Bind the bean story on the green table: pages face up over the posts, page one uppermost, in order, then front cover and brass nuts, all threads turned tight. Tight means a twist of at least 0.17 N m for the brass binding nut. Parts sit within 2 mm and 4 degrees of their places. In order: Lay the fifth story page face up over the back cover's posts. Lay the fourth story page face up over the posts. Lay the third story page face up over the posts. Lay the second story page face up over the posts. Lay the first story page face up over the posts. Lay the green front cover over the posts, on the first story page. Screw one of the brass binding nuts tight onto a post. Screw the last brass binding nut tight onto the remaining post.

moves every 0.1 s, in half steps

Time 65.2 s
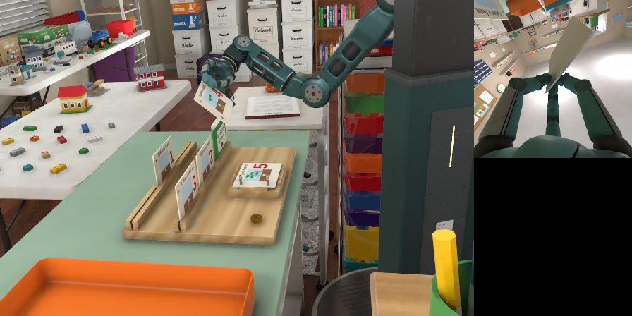C523 R476581572478495403564424489000t500489652i505503652m494504652e553600599

R546536454496502464500
R545540455496504464500
R544546457496506464500
R542550459496506464500
R541552460494506466500
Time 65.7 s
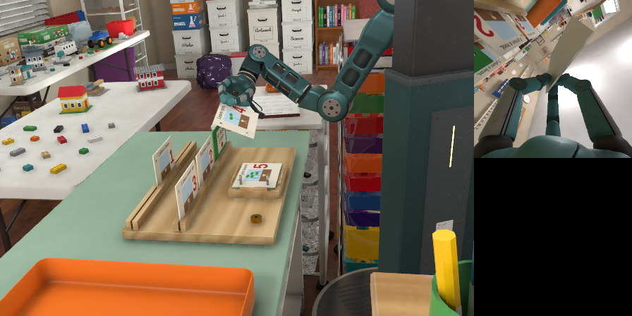C523 R488593560472500404535407490000t500489652i505503652m494504652e563608590

R539556461496506467500
R537562465497508466500
R533568469497508466500
R526574474497508469500
R518566484497506476500
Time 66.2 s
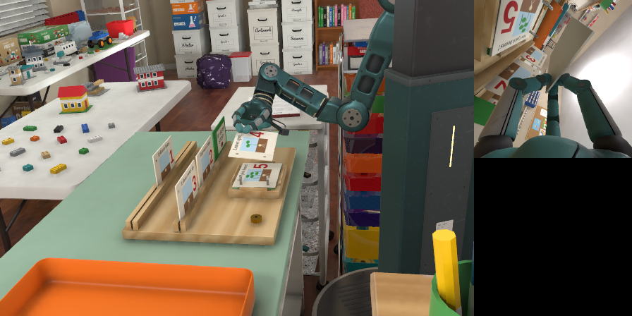C523 R497610551466506406505400492000t500489652i505503652m494504652e575614583

R509552492498504482500
R503528498499502491500
hold
hold
R500500500
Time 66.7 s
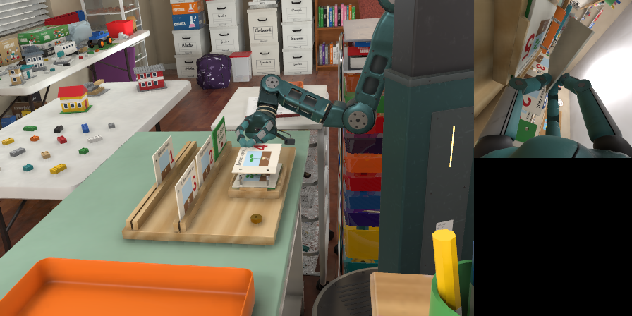C523 R498617550464508407496400493000t500489652i505503652m494504652e578614582

R500500500
hold
R500500500499500498500
R498510501496502498500
R498518504493502500500
R498516504
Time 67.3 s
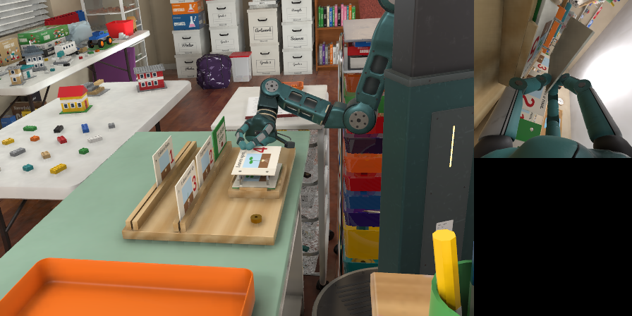C523 R497620550464505407496400496000t500489652i505503652m494504652e578615582

R498506501502500499500
R499502498506500498500
R501500497506500498500
R502500499506500498500
R500500500506500498500
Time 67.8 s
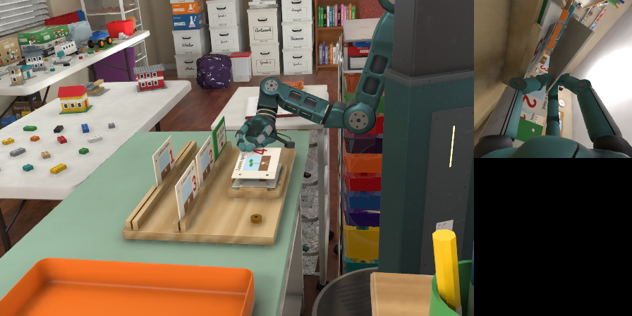C523 R497621550464510407495400492000t500489652i505503652m494504652e578614582

R499500498504500500500
R499502498504500500500
R499502498506500498500
R499500498506500498500
hold
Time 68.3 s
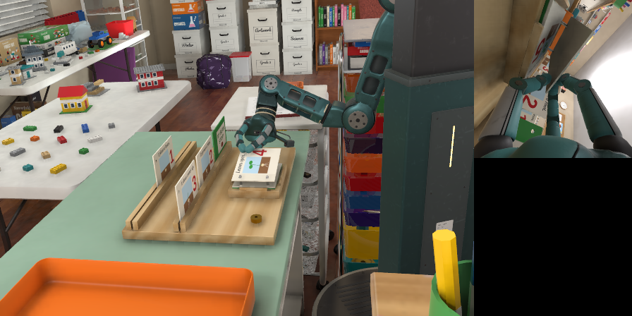C523 R497621550464515408494401487000t500489652i505503652m494504652e577614582

hold
R501498502502500499500t500510495i488493492m513492491
R500498504504500500500t500503499i496498498m505497498
R501500509504500500500t500499500i501500500m499500500
R502504511504500500500t500499500m499501500
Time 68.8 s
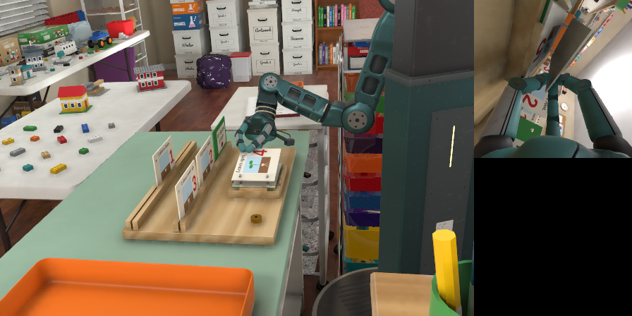C523 R497621551464517408493402484003t500487653i507504652m493504653e577614582

R503506515504500500500t500499499i501501499m498501499
R503508515504500500500t500498499i502501499m498501499
R504508514503500498500t500497499i503501499m498501499
R503508512503500498500i502501500m498501500
R503508512
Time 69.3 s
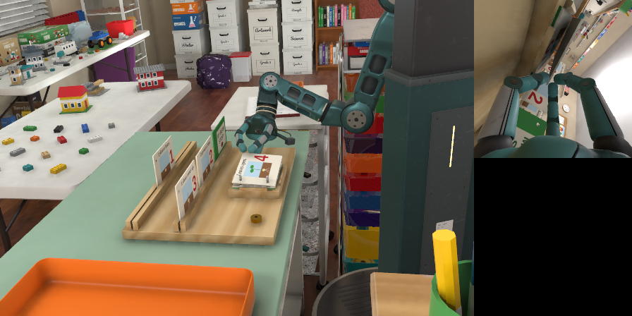C523 R498623554464521409492402481009t500483652i509505651m490506652e577614583

R504508514503500501500
R503504515
R503500515t500501500i501501500
Ri503502500m497501500
Rt500502500
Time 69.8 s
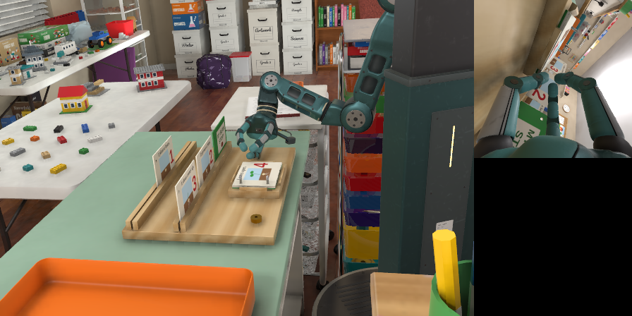C523 R499624557464522409492402480011t500484652i511506651m489506652e577614584

Ri503501501
hold
R500498500t500497501i504502501m496502500
R492484495504496507500t500492500i508504500m493504500
R484466486509492513500i507504500m493504500
R478458481513488520500t500495500
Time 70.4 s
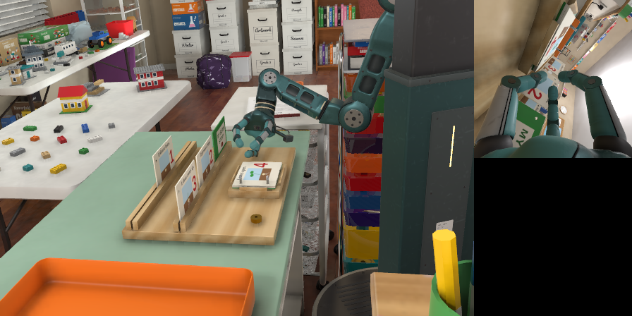C523 R497621556465523409498403477025t500479652i518510652m482510652e575613584

R475458480516486525500
R475460480517486527500
R476464477517484527500
R477468479517484527500
R477472479518484529500
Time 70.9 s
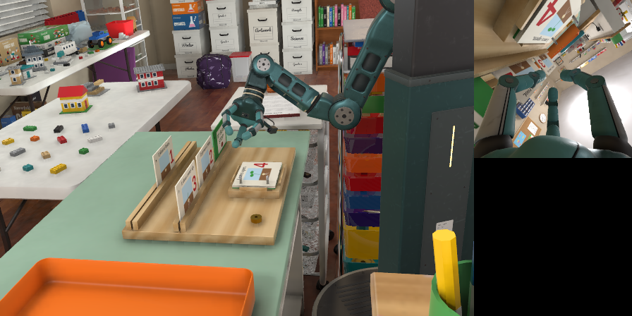C523 R491611551472530409524410463029t500477652i520512652m480512652e567611583

R477474479520484528500
R479476478519486526500
R479478478519486526500
R479480478519484526500
R479482478519482526500
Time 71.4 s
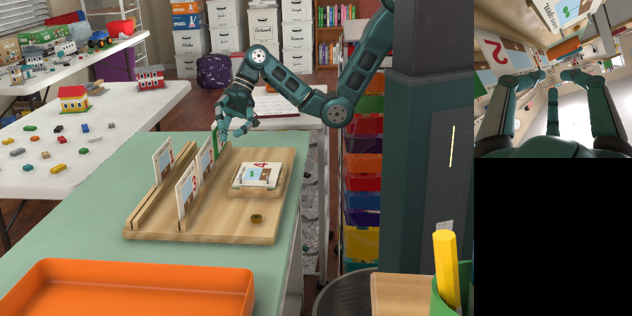C523 R486606545476539411548425455029t500477652i520512652m480512652e560608580

R479484478519484526500
R479484478519484526500
R479486475520482523500
R478488474520482523500
R477490475520482523500
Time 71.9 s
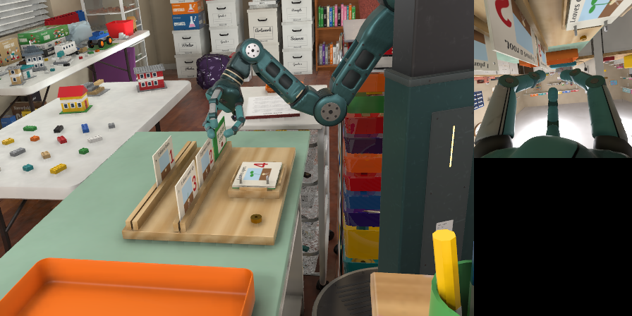C523 R480601539481551416573449453029t500477652i520512652m480512652e555605577

R477494475520482523500
R477494472520480523500
R476498470520480523500
R475502469520480523500
R477510467519480521500
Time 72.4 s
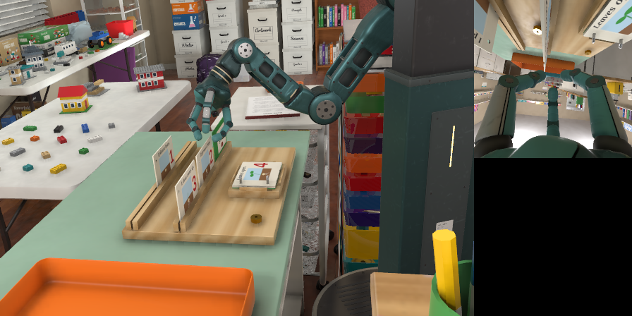C523 R473601531484562423589474461029t500477652i520512652m480512652e550602572

R477516467517482520500
R478524469511488514500
R483530473
R491520487501500502500
R500508496
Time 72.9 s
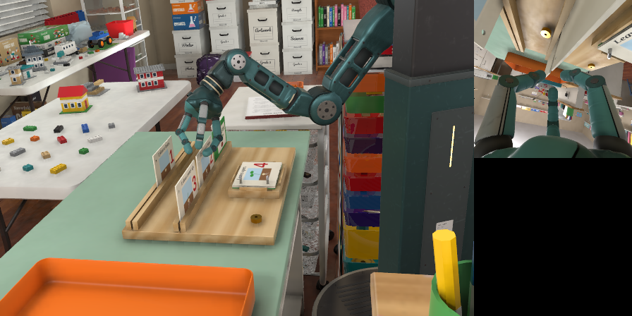C523 R468607524485567427594487468029t500477652i520512652m480512652e549601568

hold
hold
hold
R497512488t500501499i498499499m502499499
R494524475
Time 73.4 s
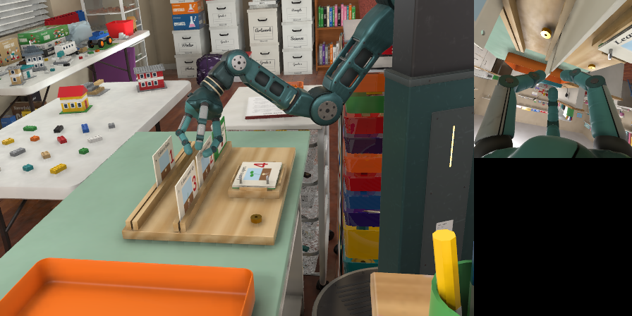C523 R468608523485567427594487468029t500477652i520511652m480511652e550601568

R492528469t500501500m501499500
R492524472
R494524475t500503501i497499501m502499501
R493522478t500504501m503498501
R496514486t500502500i500500501m501499500
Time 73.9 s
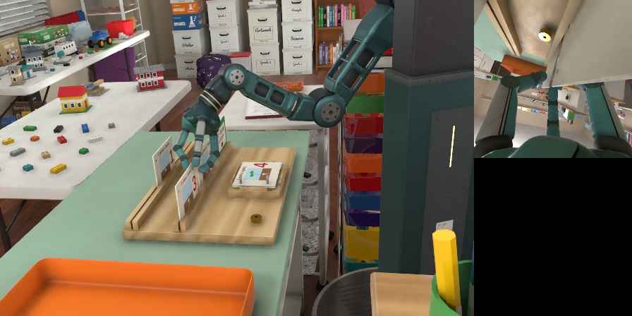C523 R466615516485567427594487468023t500480653i517510652m482510653e550601565

Rt500502499i498499499m503498499
Rt500501500i499499500m501499500
Rt500503500i497499500m502499500
Rt500504500i496498500m504498500
Rt500505500i496498500
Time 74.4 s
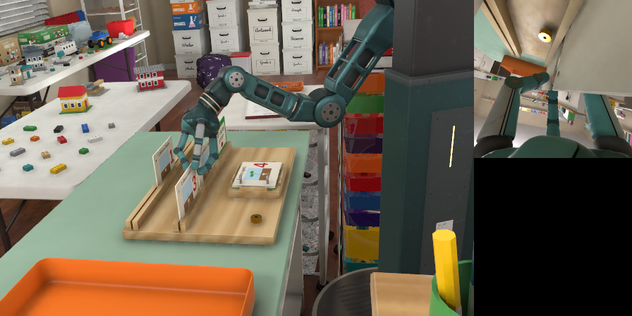C523 R466615516485567427594487468015t500485652i514508652m486508652e550601564

Rt500505500i496498500m504498500
Rt500504500i496498500m504498500
Rt500499500i496498500m504498500
Rt500499500i496497500m505497500
Ri496497500m505497500
